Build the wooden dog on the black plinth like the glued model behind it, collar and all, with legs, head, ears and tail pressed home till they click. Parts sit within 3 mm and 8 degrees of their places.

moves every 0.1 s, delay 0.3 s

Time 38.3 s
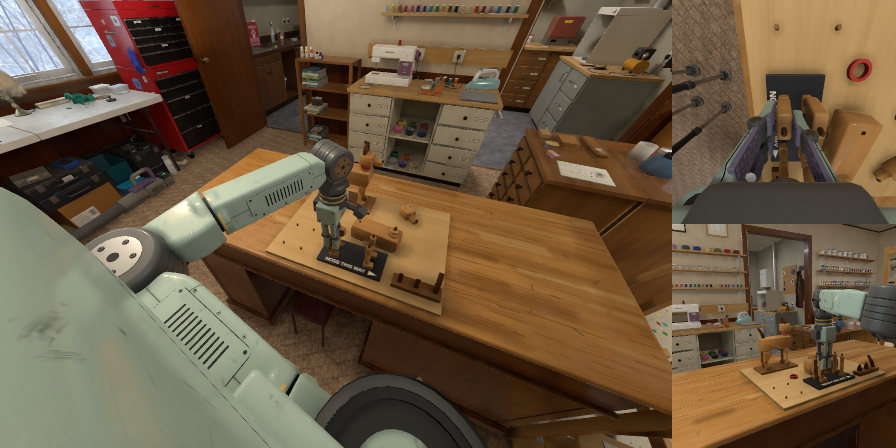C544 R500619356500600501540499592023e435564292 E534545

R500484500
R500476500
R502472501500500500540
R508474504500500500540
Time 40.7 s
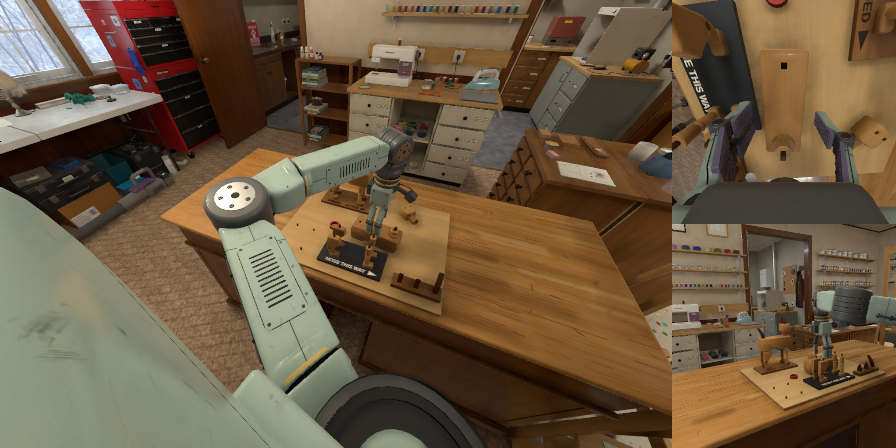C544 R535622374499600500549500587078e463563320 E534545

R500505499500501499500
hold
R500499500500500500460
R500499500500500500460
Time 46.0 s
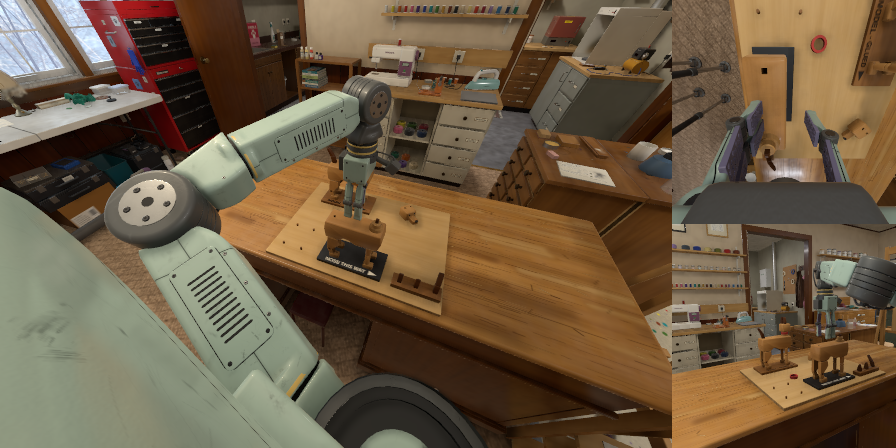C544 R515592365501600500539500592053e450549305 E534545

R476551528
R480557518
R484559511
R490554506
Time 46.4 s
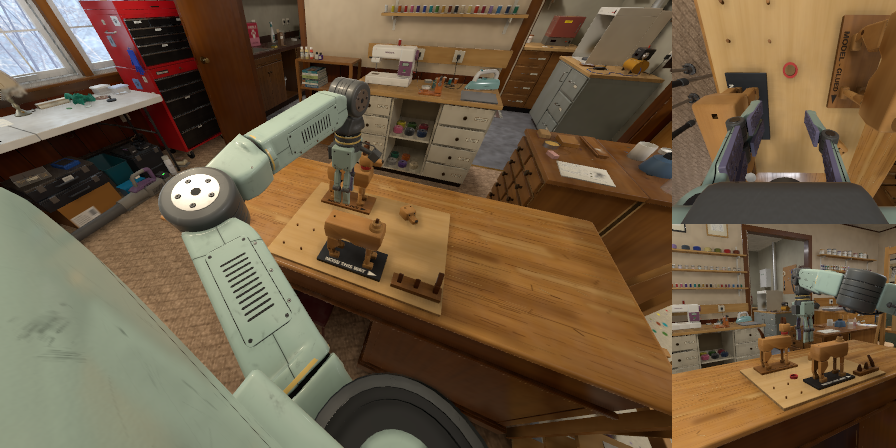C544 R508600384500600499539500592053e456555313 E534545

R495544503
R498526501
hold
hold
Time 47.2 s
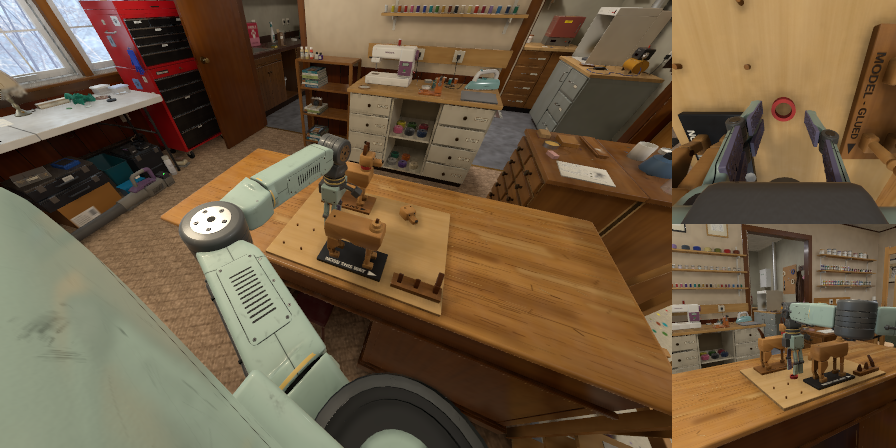C544 R501630391500600500539500592053e453570314 E534545

R500513499499501500460
R500508500500500500460
R500503500500500500460
R500500500500500500460
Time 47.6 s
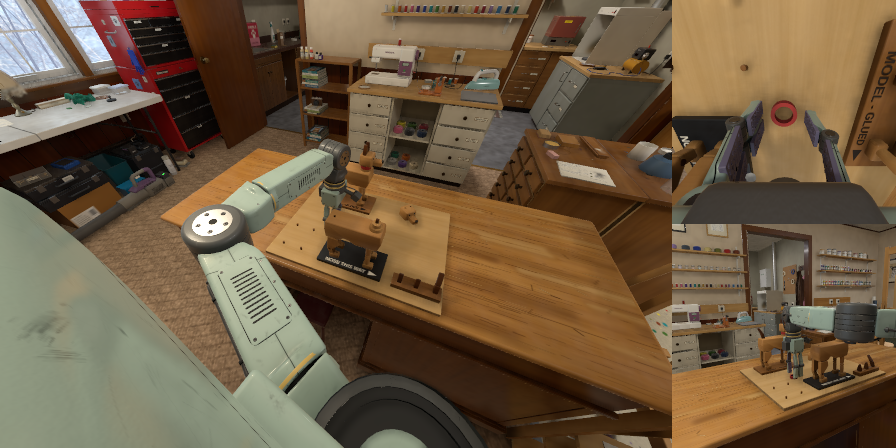C544 R501635390500600500540500592054e453572314 E534545

R500500500500500500462
hold
hold
hold
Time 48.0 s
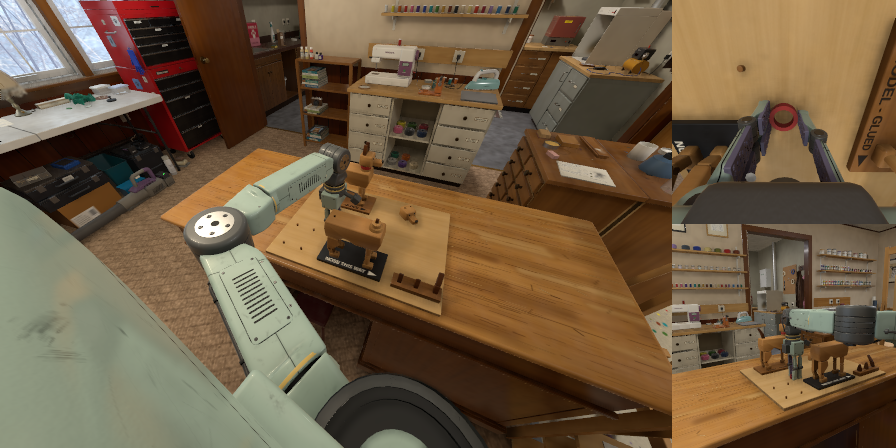C544 R501637390500600500540500592034e453573314 E534545

R500499500
R500495500
R501488500
R503476499500502500500
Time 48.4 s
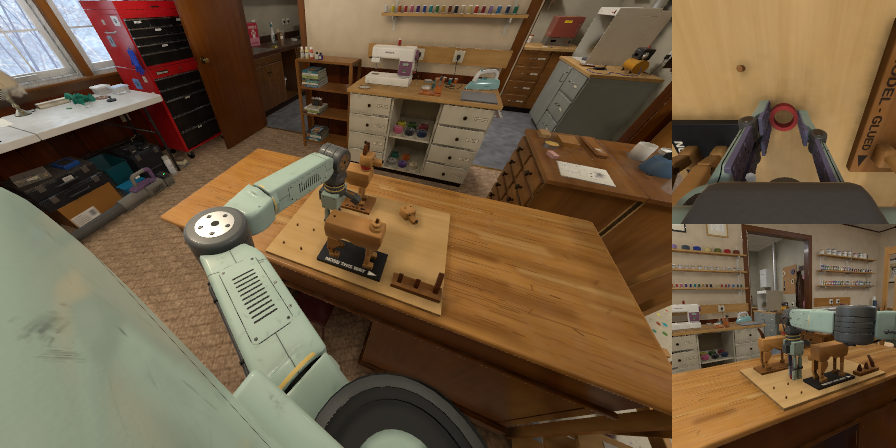C544 R501637390500600500540500592034e453573314 E534545

R507464497500504500500
R513455493500507500500
R519450488500510500500
R524449483500513500500
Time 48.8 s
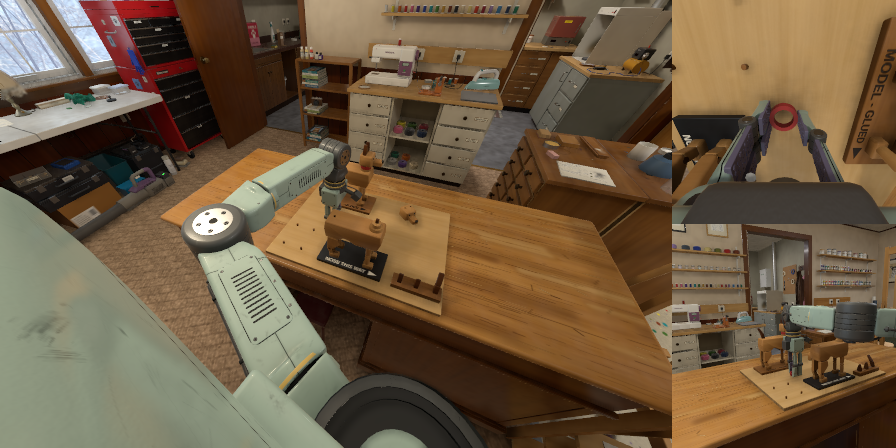C544 R501632390500600500541500591034e453570314 E534545

R526452479499514500500
R527455474499514500500
R527459470499514500500
R525464465499514500500
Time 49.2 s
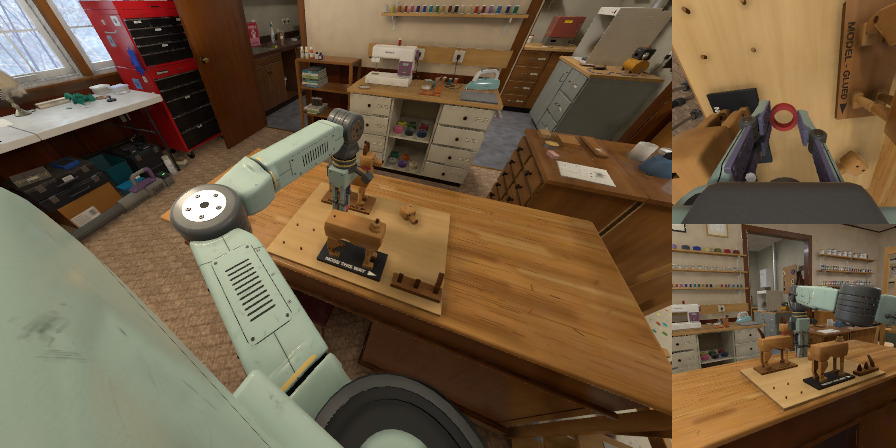C544 R509611385500600501553500585034e455560313 E534545

R524468459499513500500
R521476454499512500500
R517484452499510499500
R510495459499507499500
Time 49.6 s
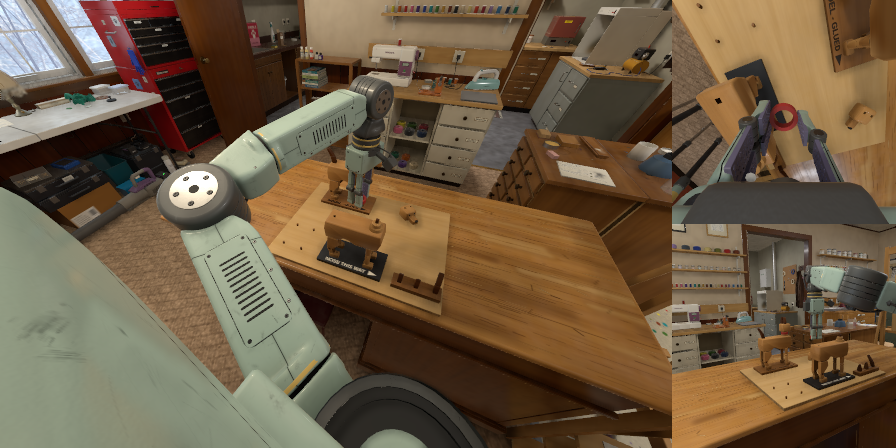C544 R520593373499600500570500571034e456551312 E534545

R504503471499504500500
R501505485
hold
hold
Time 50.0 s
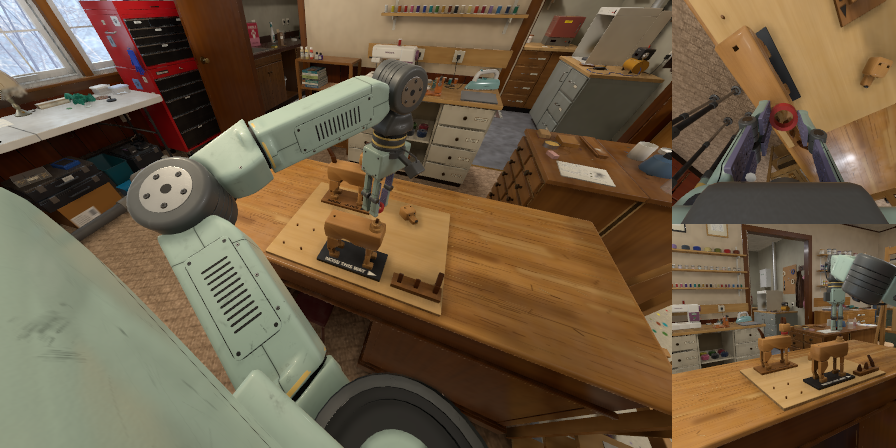C544 R527586354500600501580500560034e453547307 E534545

hold
hold
hold
R500501501
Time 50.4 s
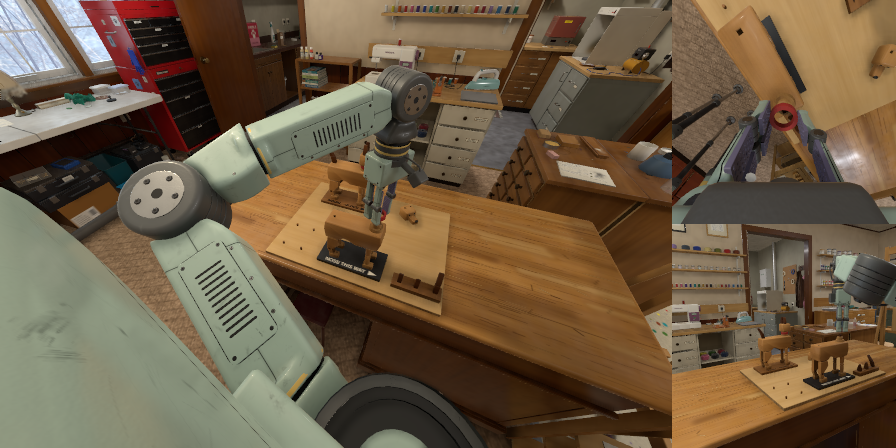C544 R527587350499600500581501559034e452548306 E534545

hold
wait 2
R500507500500500499500
R500514500
R499514500
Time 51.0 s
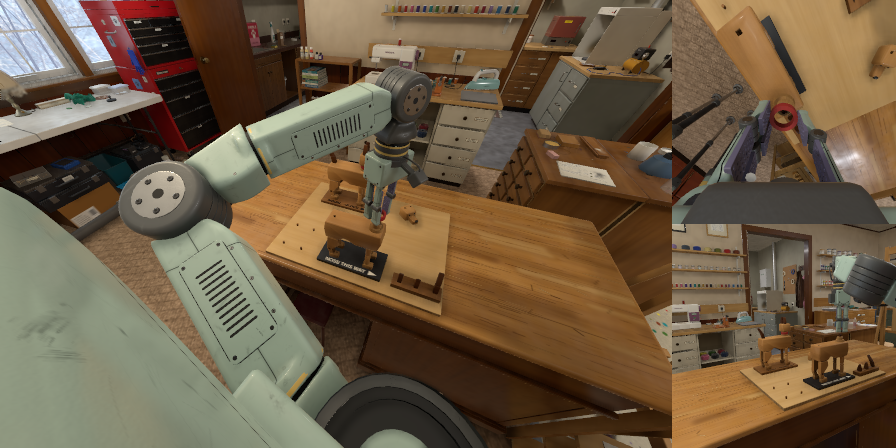C544 R527587350499600500580501559034e452548306 E534545

R500509500
R500508500
R500507500
R500507500
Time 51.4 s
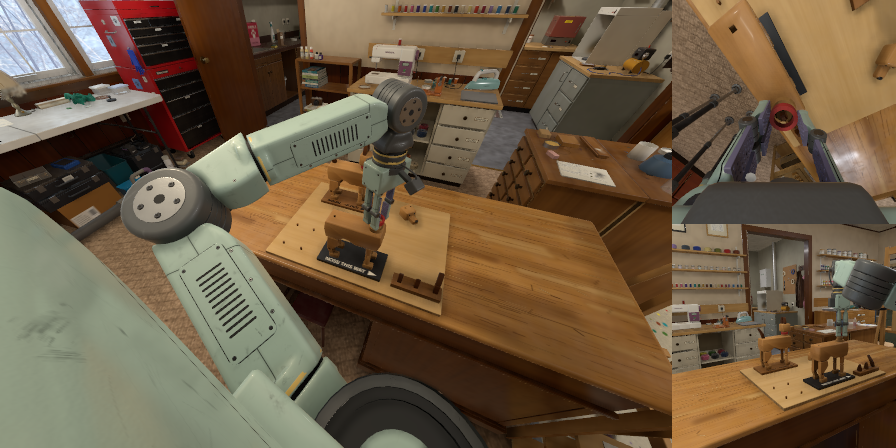C544 R527592350500600500581500559034e451550306 E534545

R500507500
hold
hold
R500502500500500500510
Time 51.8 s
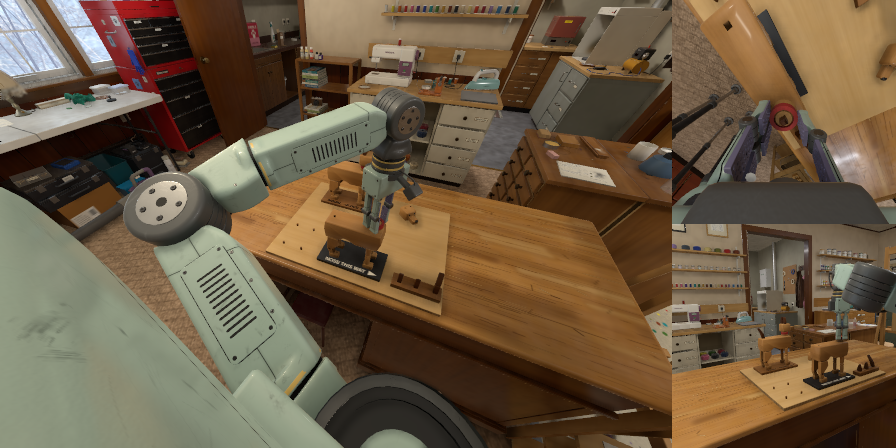C544 R527595350500600500581500559034e450552307 E534545

hold
hold
hold
R500498500
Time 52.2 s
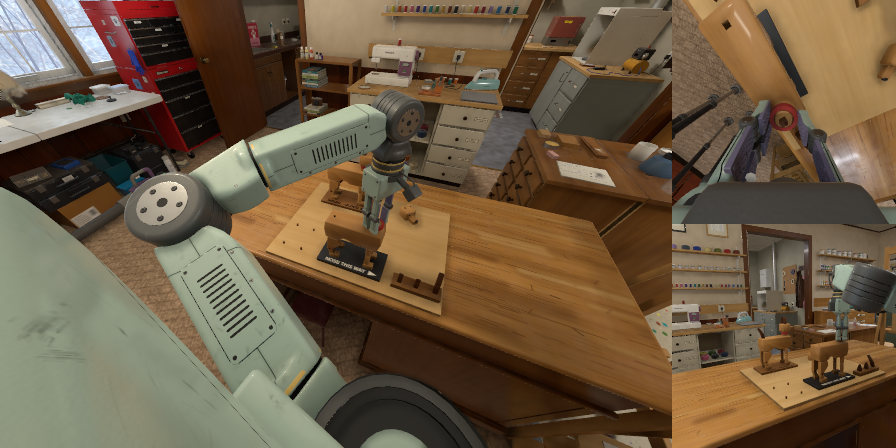C544 R527596350500600500580500559035e450552307 E534545

R500494500
R500490500
R500486500
R501483501500500500520
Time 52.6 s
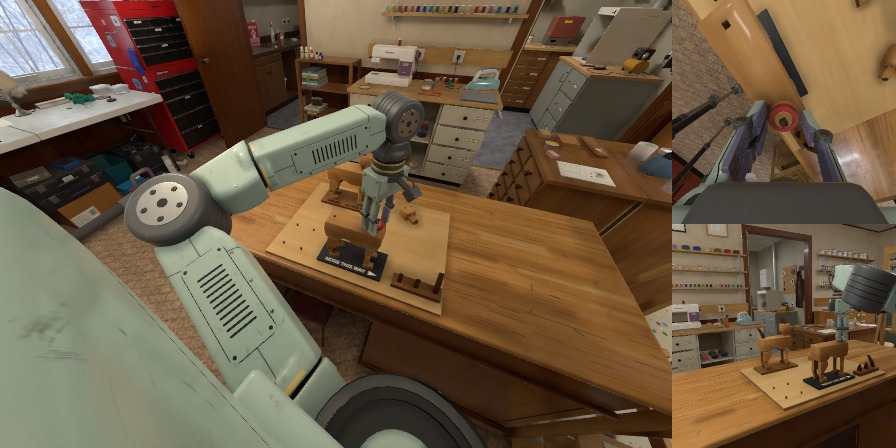C544 R527596350500600500580500559044e450552307 E534545

R506481509500501500500
R514483519
R525493533500503500500
R533506543500504500500
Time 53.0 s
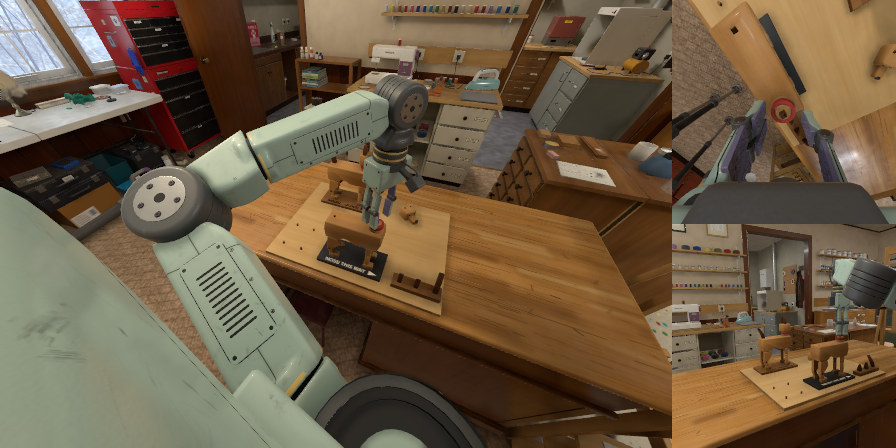C544 R528589351500600500581500559048e451550306 E534545

R535518547500505500500
R535525547501506500500
R533531545501507500500
R533535544502507500500
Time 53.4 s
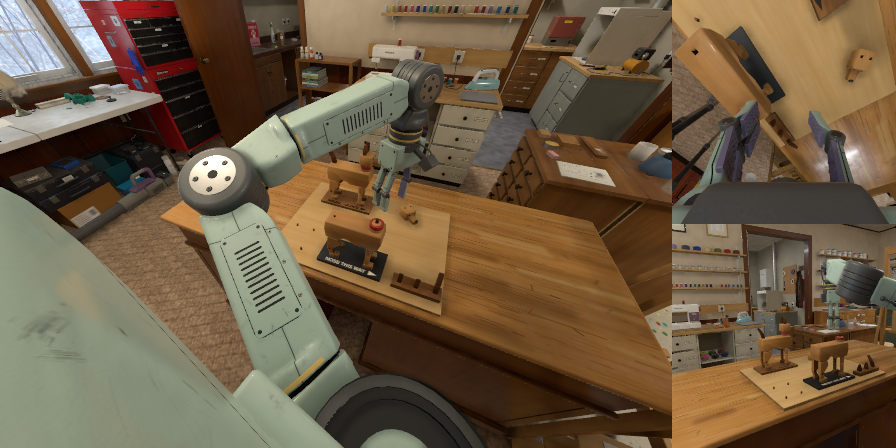C544 R539588365500600499583500555064e463548316 E534545

R532538542502507500500
R531541541502507500500
R528543538501506500500
R525544534501504500500
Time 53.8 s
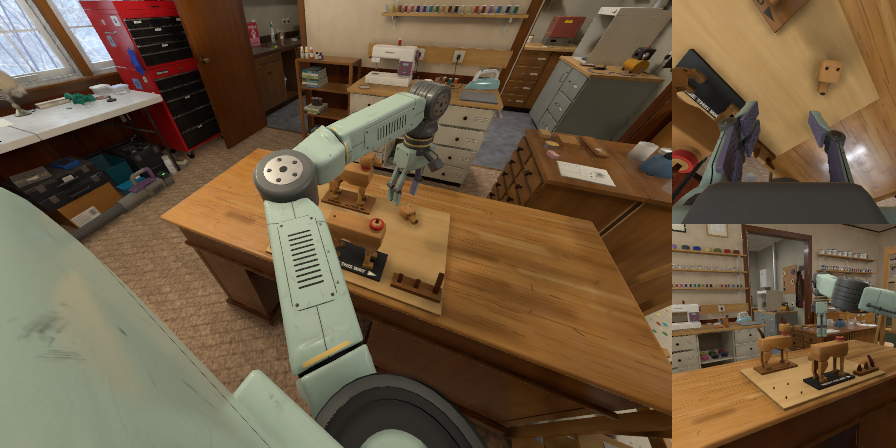C544 R553601384500600499588501547064e482555327 E534545

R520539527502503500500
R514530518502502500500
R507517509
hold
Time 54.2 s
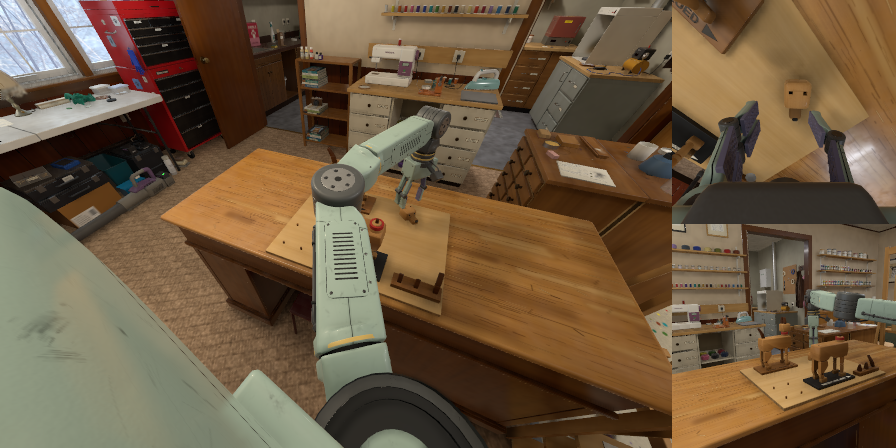C544 R565619399500600498592501540064e502565334 E534545

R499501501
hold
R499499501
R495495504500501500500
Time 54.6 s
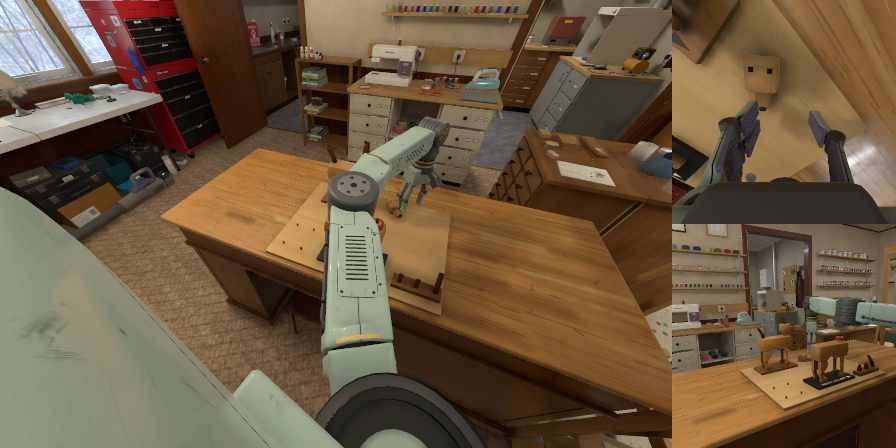C544 R568625403500600500592501539064e509569335 E534545

R488491509500502499500
R480492515500504499500
R473497520501505500500
R478504517501505500500
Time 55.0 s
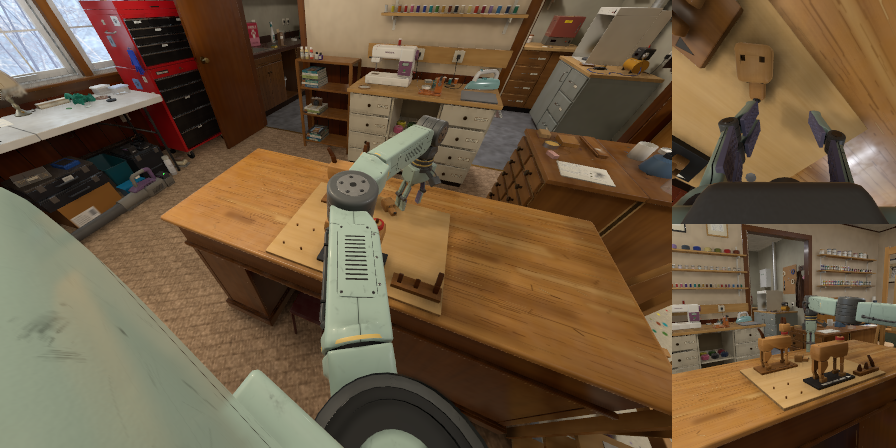C544 R566623404500600500593500538064e509569335 E534545

R485509511
R493507505
hold
R500500500
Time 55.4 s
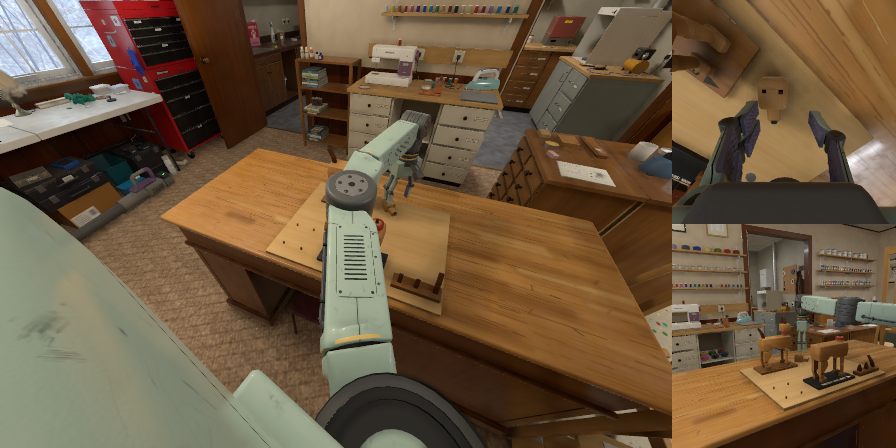C544 R557623411501600500595499532064e508568335 E534545

hold
R499499501501500501489
R497493502507501503500
R494489503513501505500
R492495503516500506500
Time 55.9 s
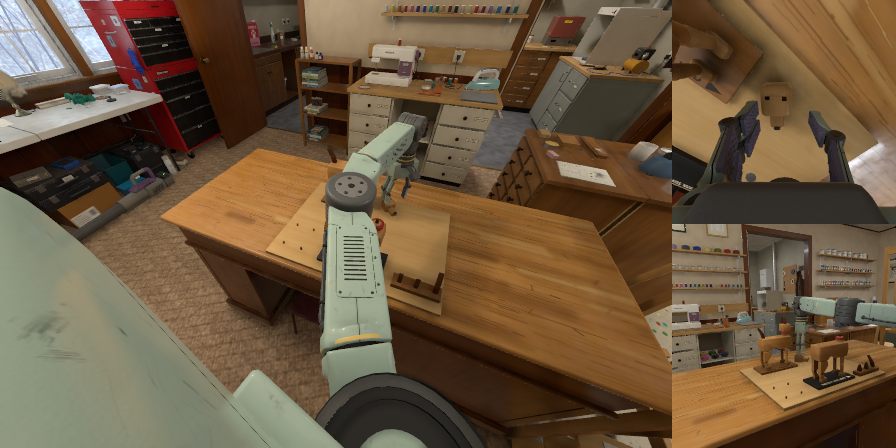C544 R555624412500600501595499532064e508569335 E534545

R493506502515500505500
R496508501509501503500
hold
R500500500500500500500
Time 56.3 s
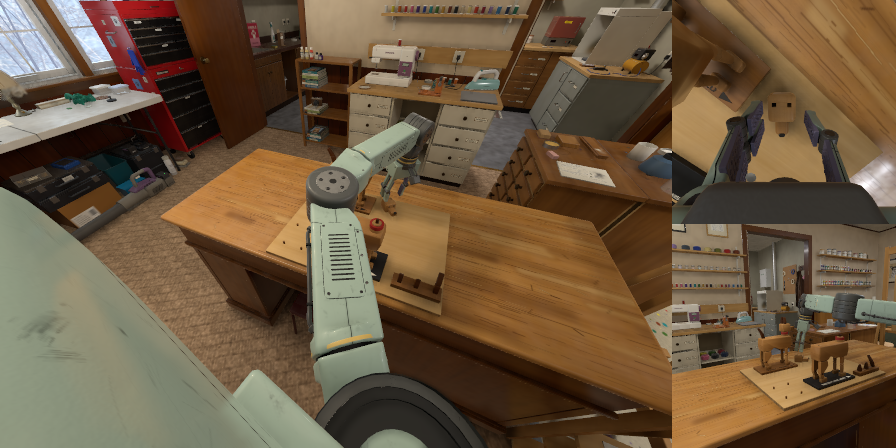C544 R553622413493598519595501531053e499566334 E534545

R500500500
R500502500
R500511500
R500521500
R500526500
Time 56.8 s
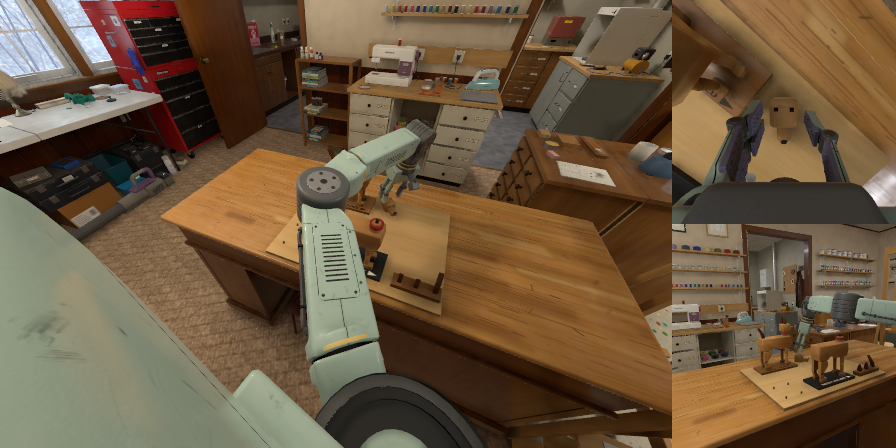C544 R552624413492597524595500530053e495565333 E534545

R500523500501499500460
R500514500501499500460
R500504500500500499460
R500500500500500499460
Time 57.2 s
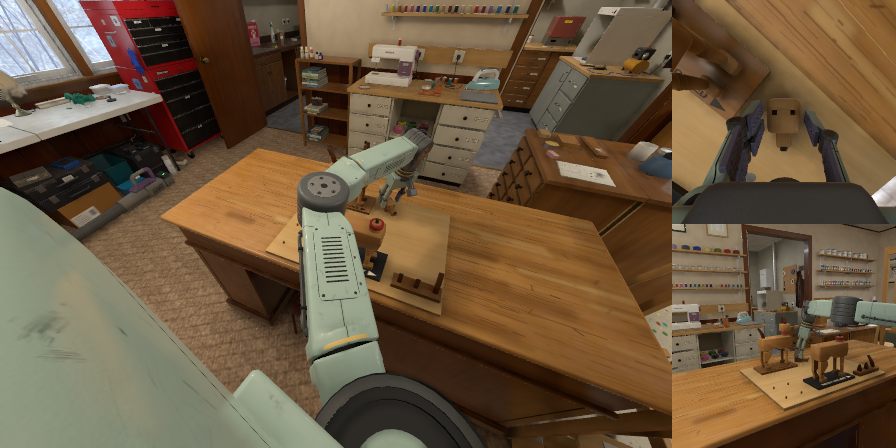C544 R552631413492597524595501530053e495569333 E534545

R500500500500500500490
R500500500500500500490
R500500500500500500490
hold
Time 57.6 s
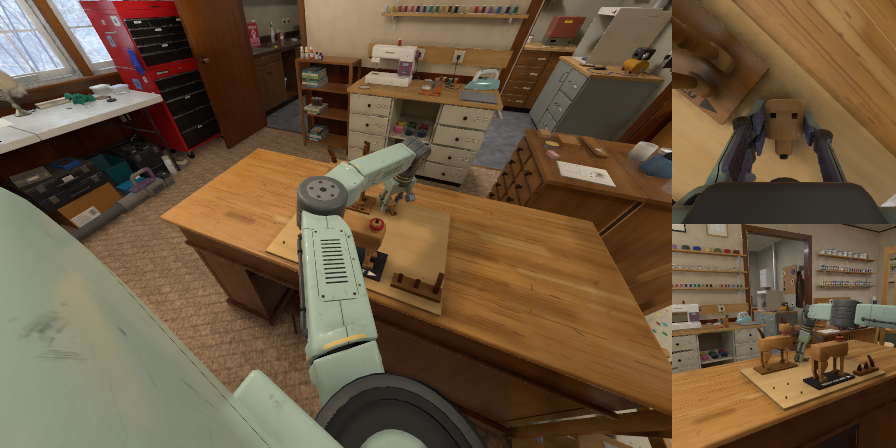C544 R552634413492597525595500531044e494571333 E534545

R500499500
R500494500
R499487499
R497474492500497500500
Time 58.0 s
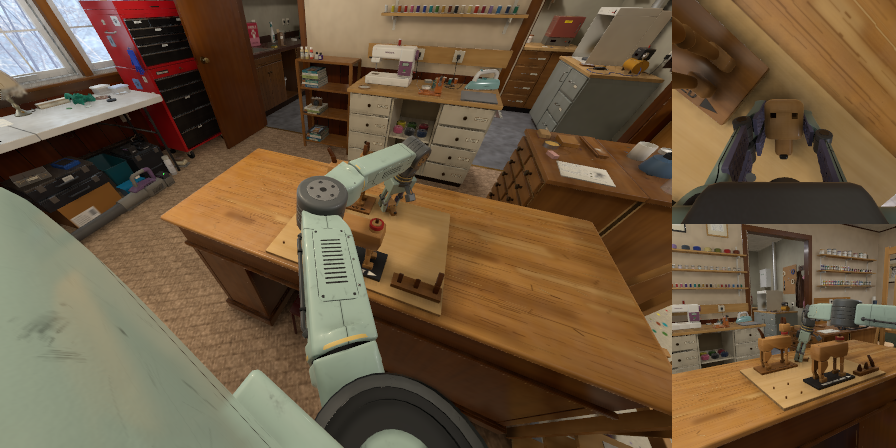C544 R552635413492596525595500531043e494571333 E534545

R494462483500493500500
R490453472500488500500
R487451464499484500500
R484454458499480500500
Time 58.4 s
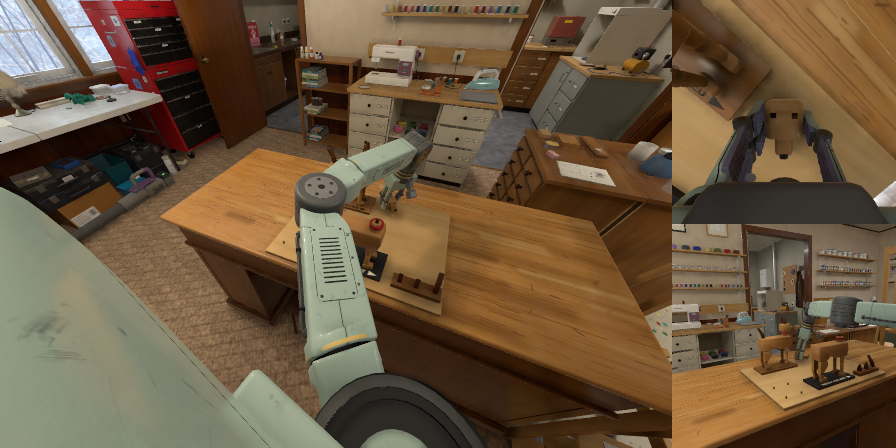C544 R552629412492596525595500533043e493567333 E534545

R483455453499478500500
R482459451499477500500
R482461449498476500500
R481466448498477500500e480478481
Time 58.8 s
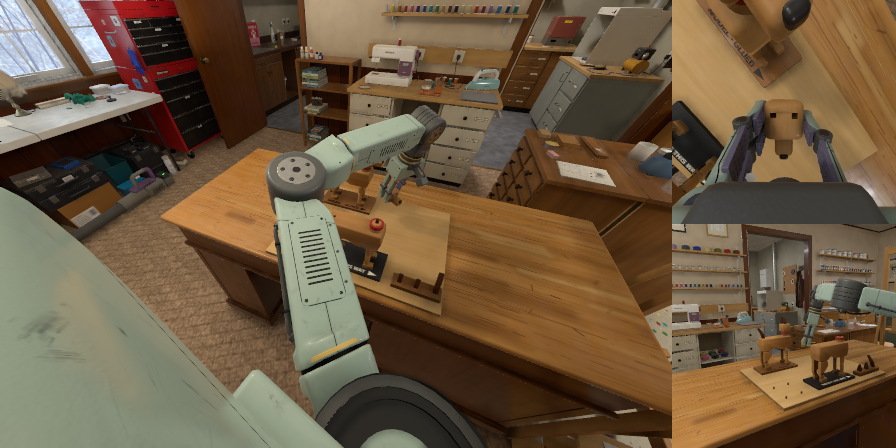C544 R546609398487596523585499553043e483554328 E534545

R481469445499478500500
R480474442499480500500
R480479444498483501500
R483489453498487501500e478496483
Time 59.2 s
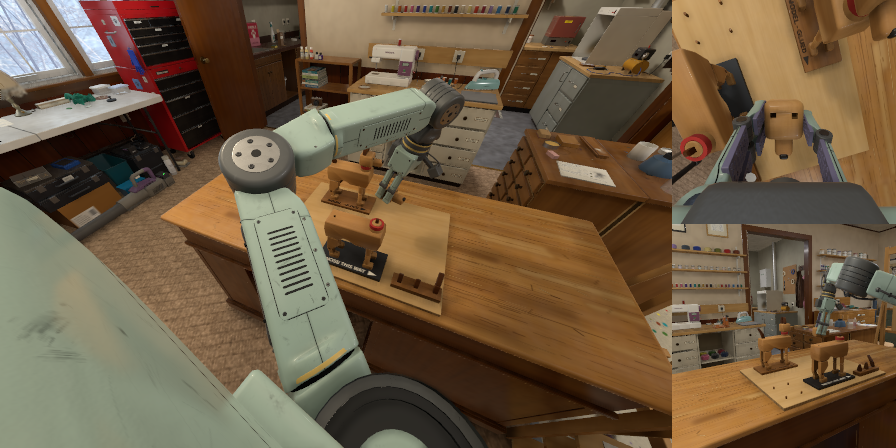C544 R539592377480597517563499578043e474543319 E534545

R487498465499492500500
R493503481499496500500
hold
hold
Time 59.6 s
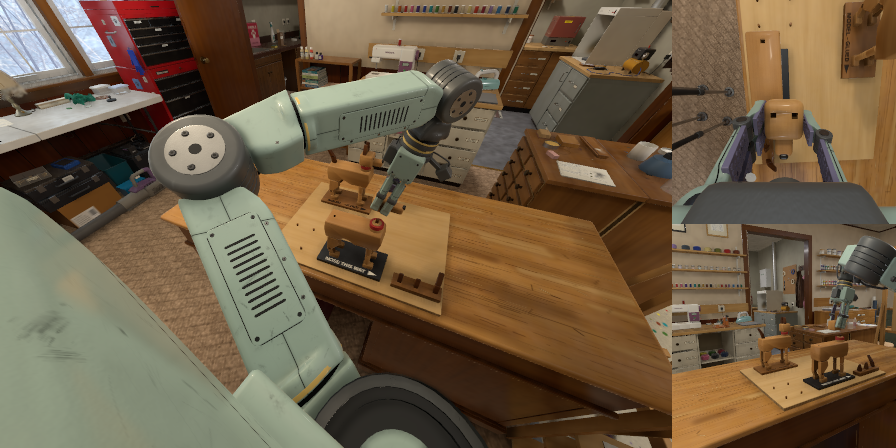C544 R530584354476596512542499591043e463537310 E534545

hold
R500505501
R500509501499500500500
R501510501
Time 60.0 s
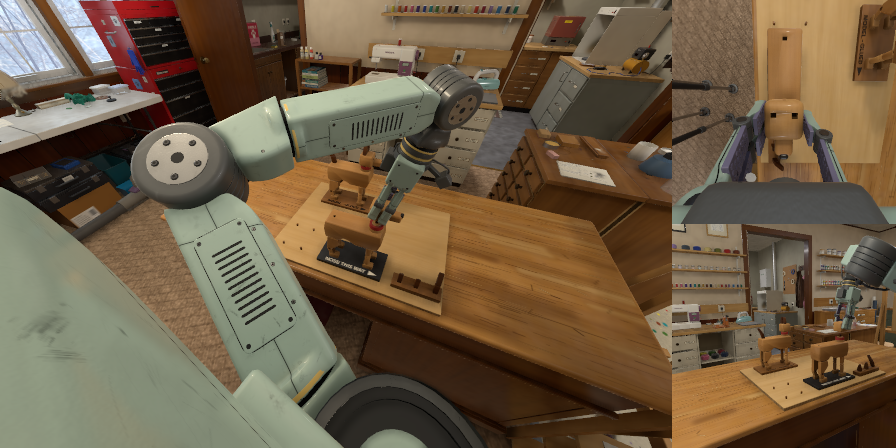C544 R529585349476596511539500592043e461537308 E534545

R501509500
R500508499
R500509500
R500511500
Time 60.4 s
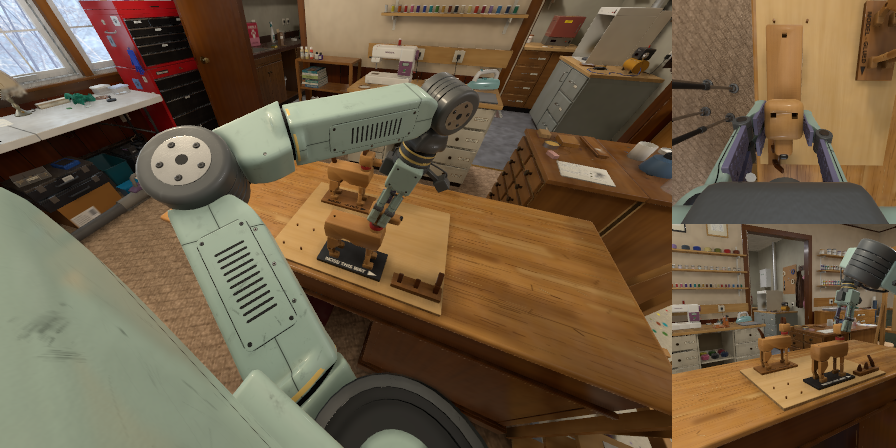C544 R529587349476597510539501592043e461538309 E534545

R500513500
hold
R500509500499500499500
hold
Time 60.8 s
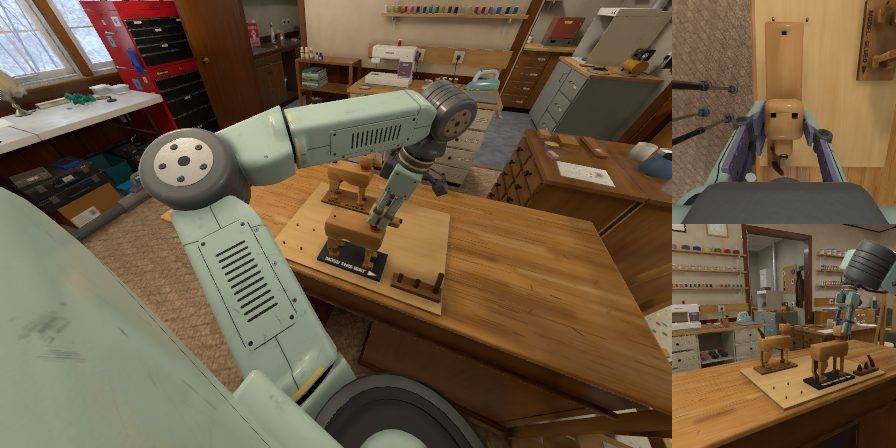C544 R529590350476596510539500592043e461539310 E534545

hold
R500504500
R500501500499500500510
R501500500
hold
R500499500
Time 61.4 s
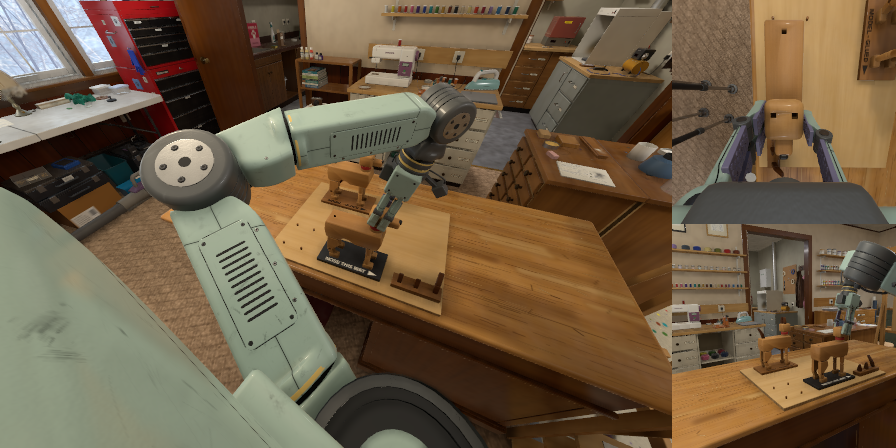C544 R529590350476596510539500592043e460539309 E534545

R499498501
R500493501
R500486500
R500479500
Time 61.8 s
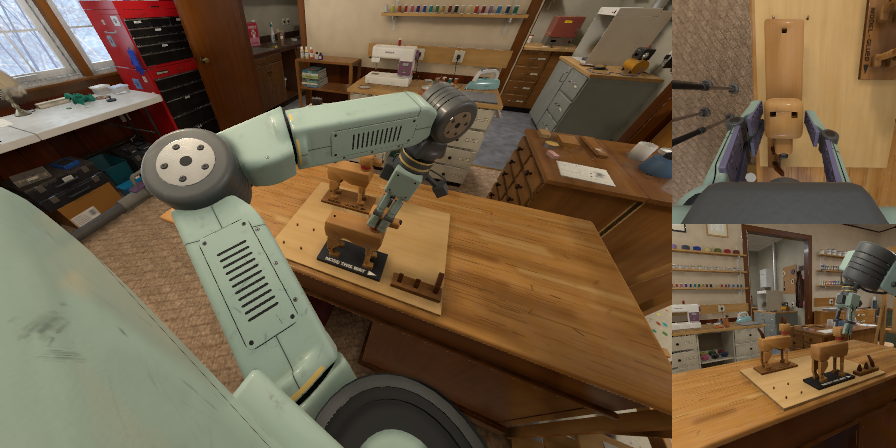C544 R529590349475596510539501592053e461539309 E534545

R500476498500501500473e502498500
R503481491500504499500e499502500
R507490482500509498500e496503499
R514501472499519497500
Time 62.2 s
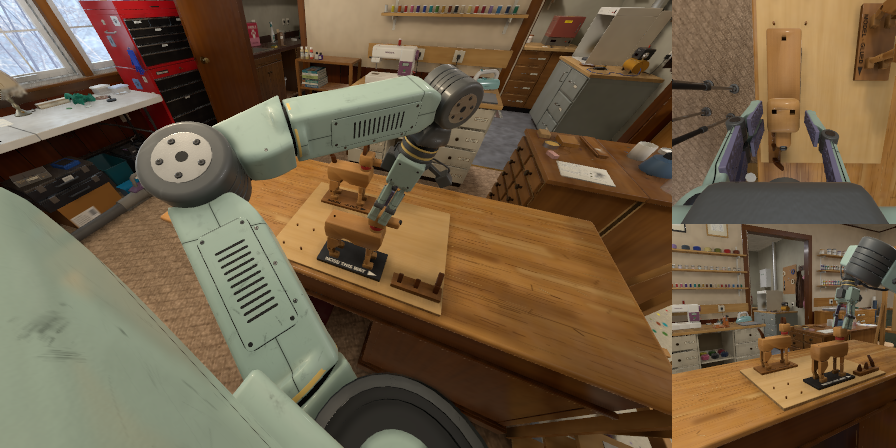C544 R529583350476596510539501592053e461537309 E534545

R522512466497528496500
R527522470495535496500
R528529478495538496500e501520511
R527534484494540496500e501518509
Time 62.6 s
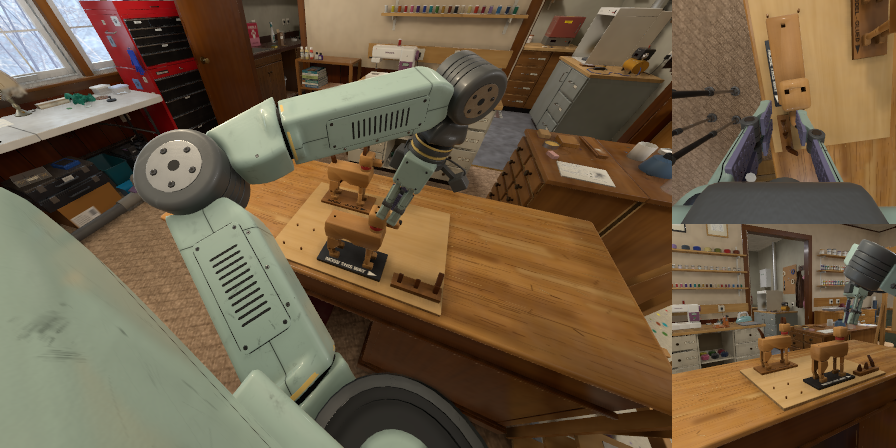C544 R533580340482597514558500582027e460539309 E534545

R524534488493539497500e503524513
R523536492493540498500e507534518
R522539495493539498500
R520543497493538499500
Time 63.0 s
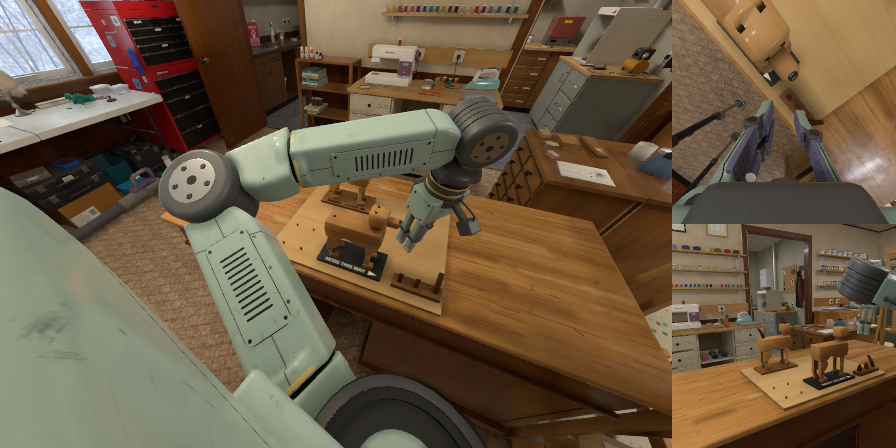C544 R545593331494599513592501538026e460547313 E534545

R517546498494536500500
R512542499496528500500
R507535500498519500500
R503520500499509500500
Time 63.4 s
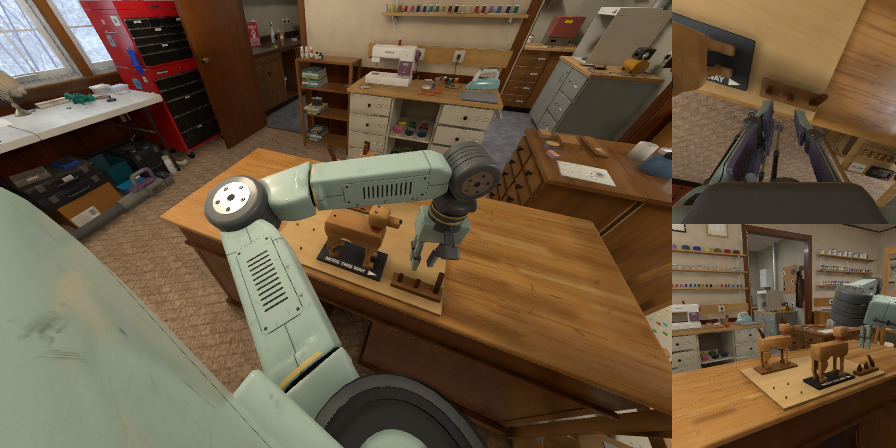C544 R554610329500600503598500482026e464562320 E534545

R501506500
R500500500500500500500
hold
R500501500
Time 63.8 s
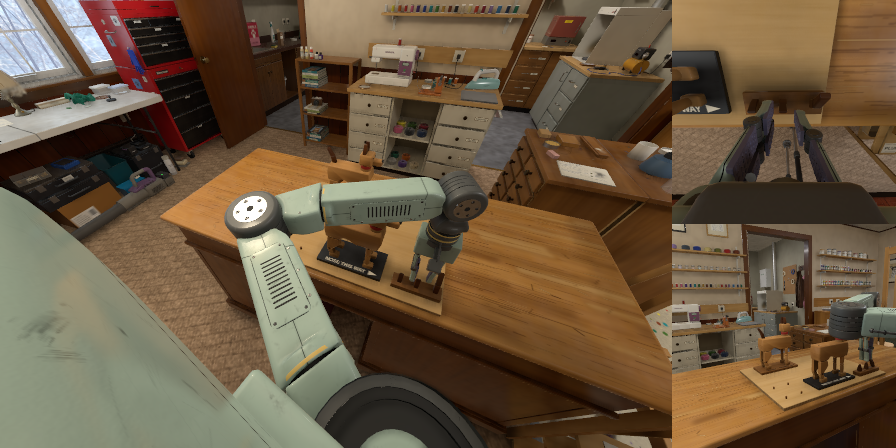C544 R556622329500600500591499459026e467572324 E534545

R499510501
R499519501
R499523501500501501500
R499522500
R500513500
